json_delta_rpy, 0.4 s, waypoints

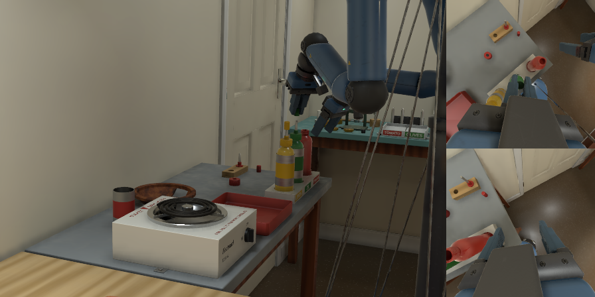R 383 -223 154, 50 -5 -86, -7 -100 2, 76. L 354 12 253, 38 -29 -88, -60 -80 0, 15. Base. Camera -582 1660 521, 58 -79 -21, -80 -60 2

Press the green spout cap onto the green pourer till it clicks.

{"right": {"position": {"x": 1.4, "y": -1.7, "z": -1.1}, "rotation": {"roll": 0.1, "pitch": 0.1, "yaw": 0.0}}, "left": {"position": {"x": -4.7, "y": 3.6, "z": -3.4}, "rotation": {"roll": -1.0, "pitch": -1.2, "yaw": 0.8}, "grip": 0.00}, "base": {"forward": 0.1, "left": -0.1, "turn_left": 0.0}}
